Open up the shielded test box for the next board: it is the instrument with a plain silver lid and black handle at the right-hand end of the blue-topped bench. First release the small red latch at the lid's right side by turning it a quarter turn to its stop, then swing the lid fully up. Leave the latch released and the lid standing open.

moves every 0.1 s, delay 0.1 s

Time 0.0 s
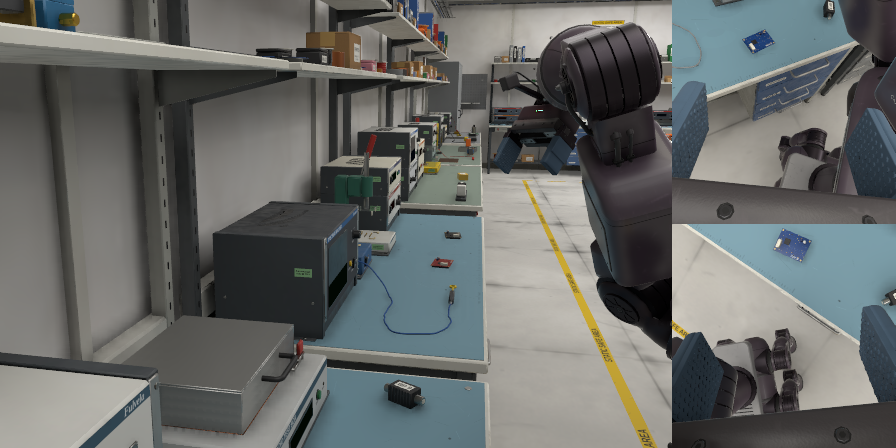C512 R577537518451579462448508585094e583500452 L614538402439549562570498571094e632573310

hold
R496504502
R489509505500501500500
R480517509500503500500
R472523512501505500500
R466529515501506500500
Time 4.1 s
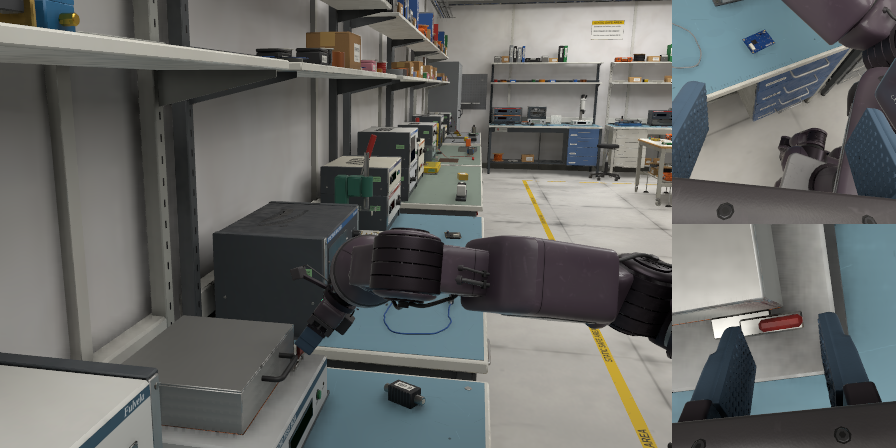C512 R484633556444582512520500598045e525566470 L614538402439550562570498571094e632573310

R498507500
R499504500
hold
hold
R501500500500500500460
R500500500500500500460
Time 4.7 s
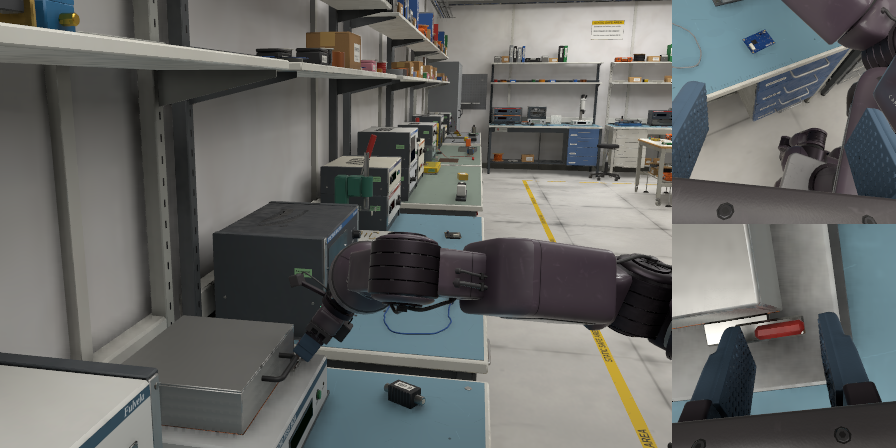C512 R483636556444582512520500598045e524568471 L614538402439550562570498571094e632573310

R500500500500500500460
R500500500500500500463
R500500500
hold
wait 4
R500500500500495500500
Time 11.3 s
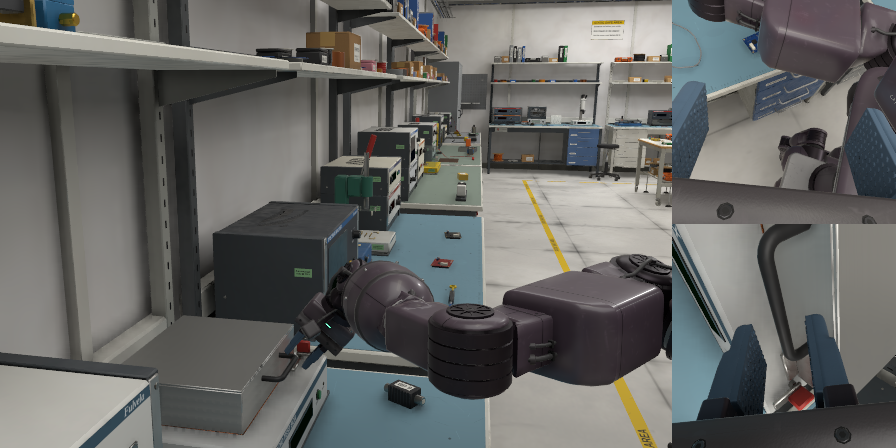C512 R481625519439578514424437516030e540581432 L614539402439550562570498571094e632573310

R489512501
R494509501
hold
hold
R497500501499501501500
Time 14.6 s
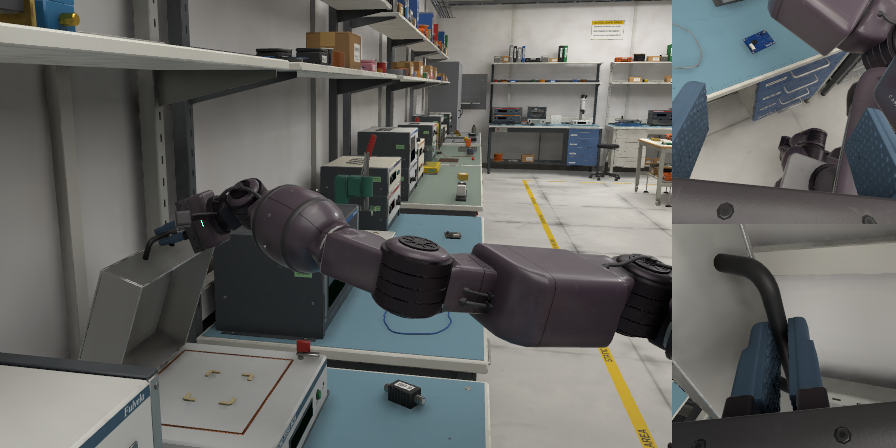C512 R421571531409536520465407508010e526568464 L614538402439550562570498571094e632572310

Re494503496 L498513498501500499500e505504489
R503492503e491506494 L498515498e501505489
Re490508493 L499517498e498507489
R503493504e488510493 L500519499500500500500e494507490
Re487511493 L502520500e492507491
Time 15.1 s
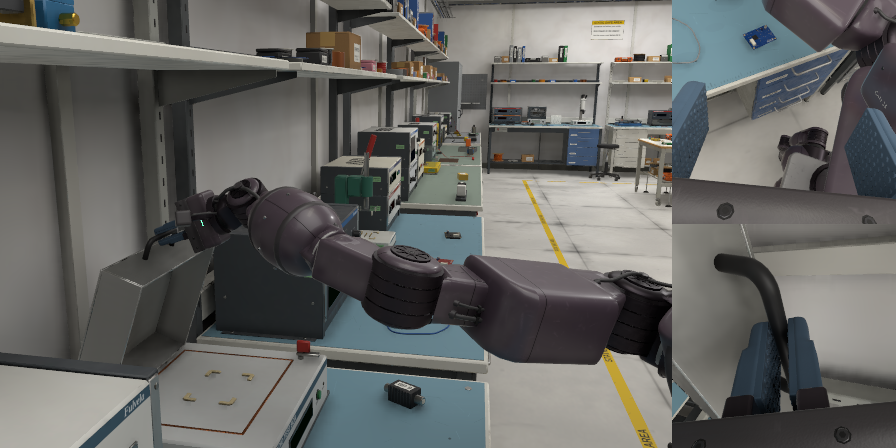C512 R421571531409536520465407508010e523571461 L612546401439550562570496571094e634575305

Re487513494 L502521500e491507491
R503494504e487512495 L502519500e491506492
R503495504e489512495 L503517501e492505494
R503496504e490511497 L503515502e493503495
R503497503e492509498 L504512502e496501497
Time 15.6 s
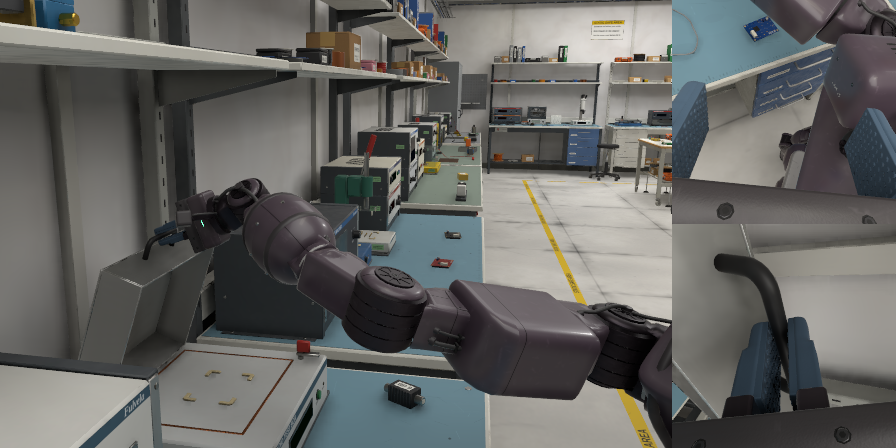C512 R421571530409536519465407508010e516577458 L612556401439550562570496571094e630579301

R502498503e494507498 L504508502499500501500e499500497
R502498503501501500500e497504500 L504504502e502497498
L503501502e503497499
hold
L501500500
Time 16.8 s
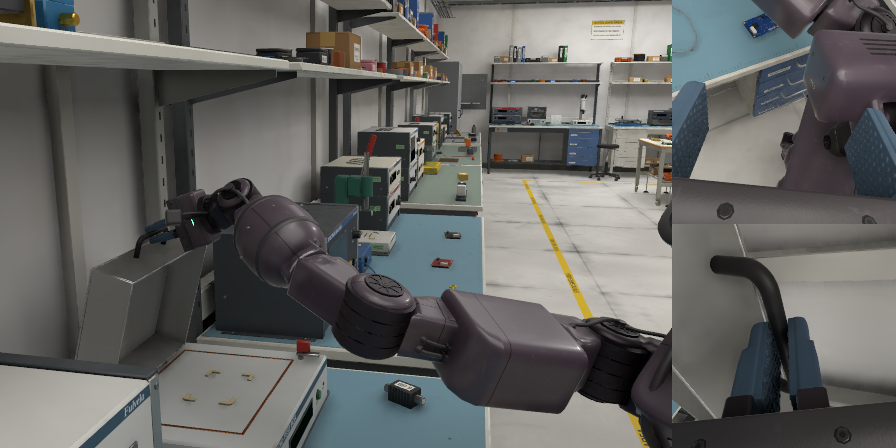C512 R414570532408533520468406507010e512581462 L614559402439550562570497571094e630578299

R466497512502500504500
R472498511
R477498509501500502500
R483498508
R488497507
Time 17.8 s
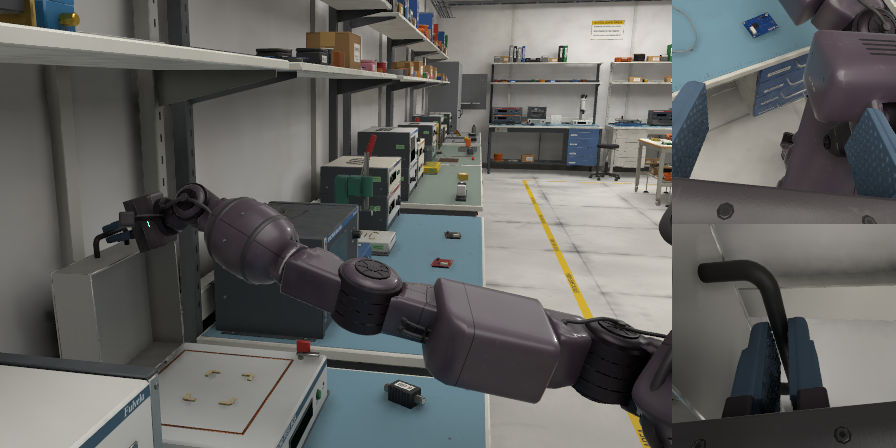C512 R395571536407531520470405507010e511583486 L614559402439549562570498571094e630578299

R499501501500500500500
hold
hold
R499501501
R499501500
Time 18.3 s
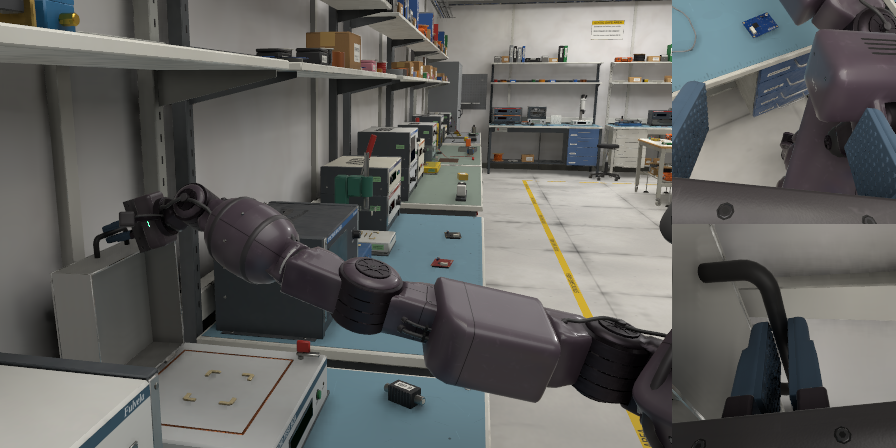C512 R395571536407531520470405507010e511583487 L614559402439550562570497571094e630578299

hold
hold
hold
R499501500500500500514
hold
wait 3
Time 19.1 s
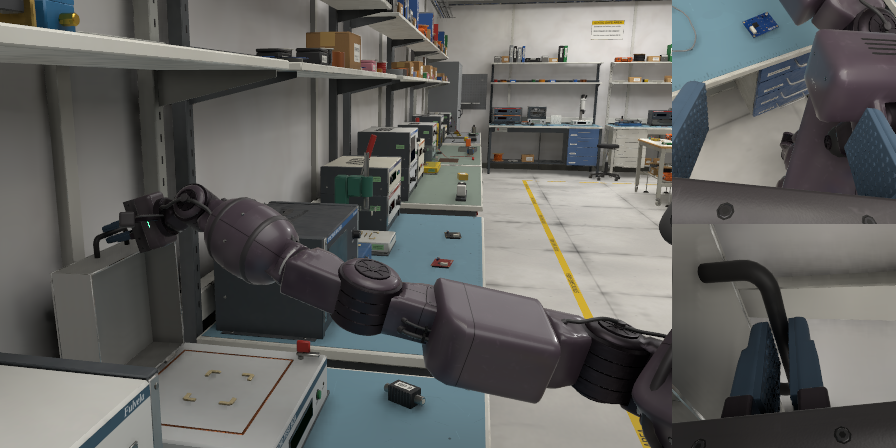C512 R395572535407530520470405507018e510583486 L614559402439550562570497571094e630578299

hold
R503496501
R508493501501501503500
R515490499
R527488494501500500500
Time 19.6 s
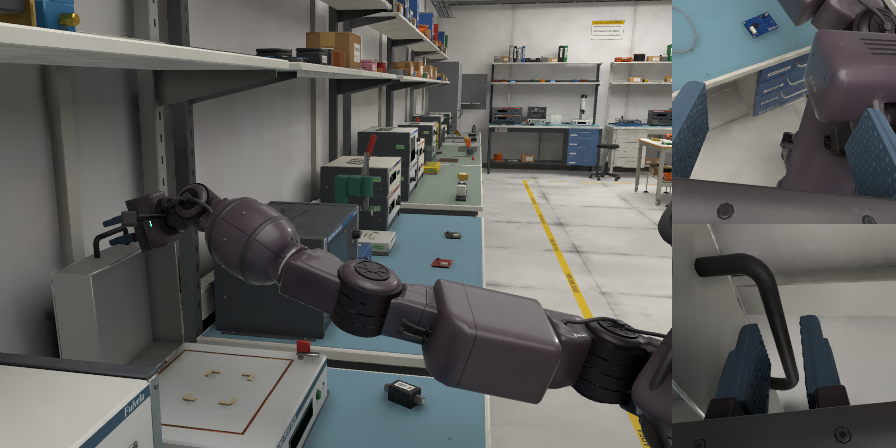C512 R397570536406528521473404506024e510583484 L614559402439550562570497571094e630578299

R539486492500500497540
R549486490499500494540
R553488488498500491540
R549491488497500490540e510483467
R542494491498500491540
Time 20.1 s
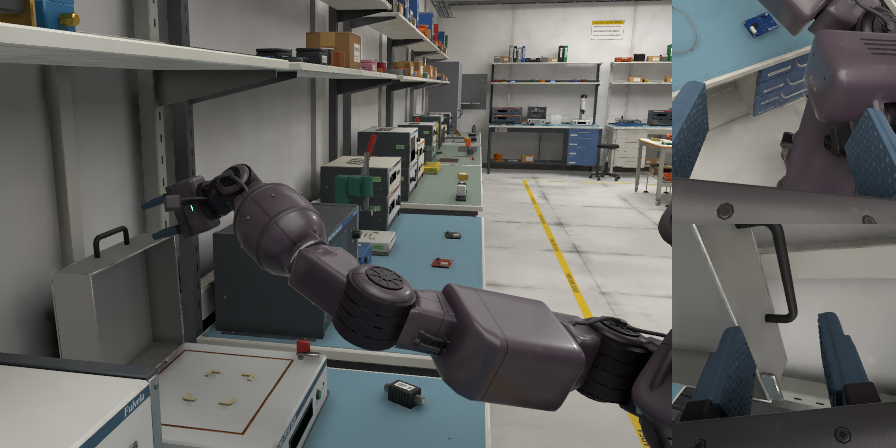C512 R419564532409536520464407507052e513579464 L614559402439550562570497571094e629578299

R533497493498500493535
R523500495
R511500497 L499500500
R504500499500500499500
hold
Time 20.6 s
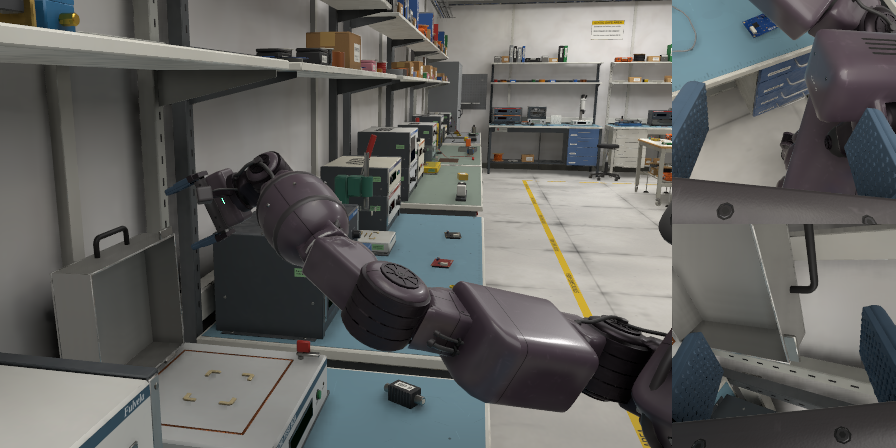C512 R431563529412543519457410509094e516575454 L614559402439550562570497571094e630578299

hold
hold
hold
hold
hold
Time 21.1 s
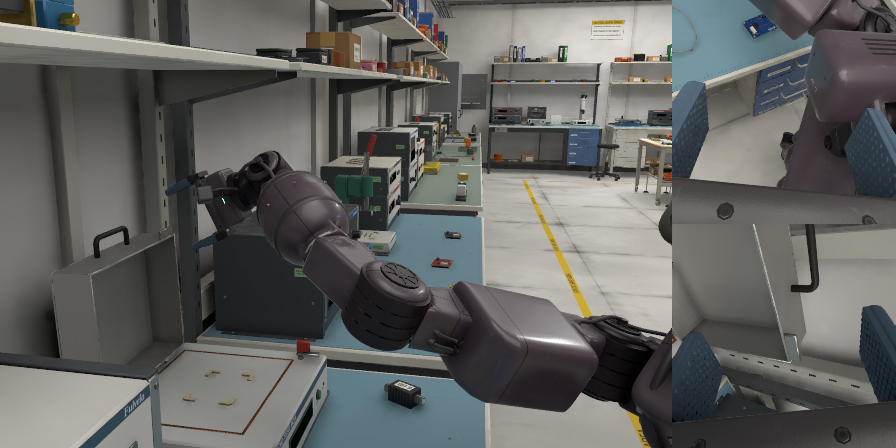C512 R431563529412544519457410509094e516575454 L614559402439550562570497571094e630578299

hold
hold
hold
hold
hold
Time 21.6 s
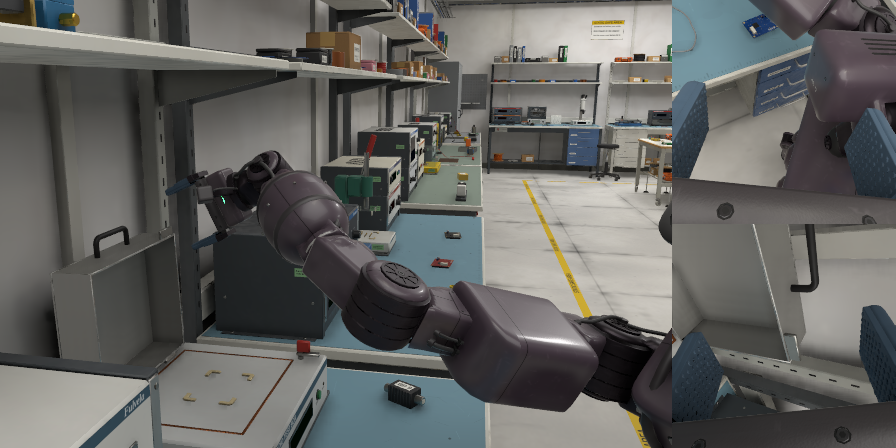C512 R431563529412544519457410509094e516575454 L614559402439550562570497571094e630578299

hold
hold
hold
hold
hold
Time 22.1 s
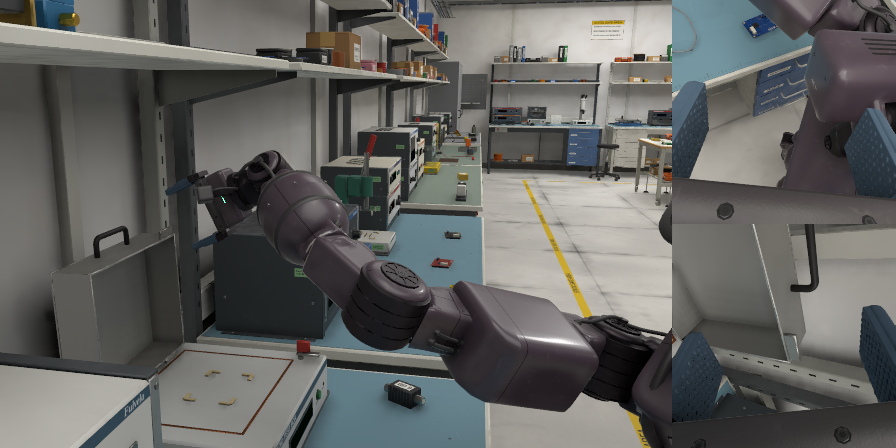C512 R431563529412544519457410509094e516575454 L614559402439550562570497571094e630578299

done
